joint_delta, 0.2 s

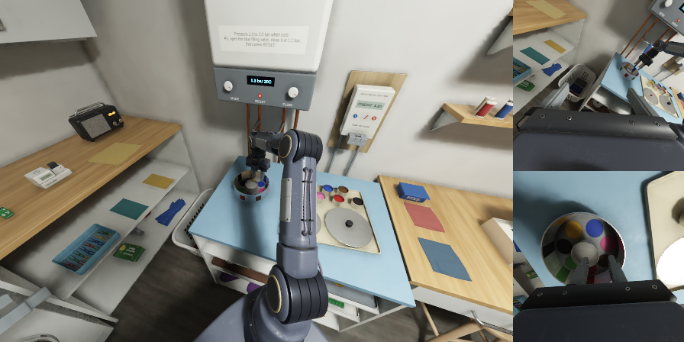R joints 29 38 3 68 -22 66 49, 511 -484 882, 0 0 -100, -93 -37 0, 36. L joints 16 -9 -13 121 55 60 91, 396 231 1088, 58 -70 -41, -61 -71 35, 110. Torso joints 467. Base. Head -41 41. Camera 36 -56 1488, 56 -50 -66, -66 -75 0

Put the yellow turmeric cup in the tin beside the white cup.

R560456515547499485458491 L500499501499499500502500 T499 B500500500 E501500
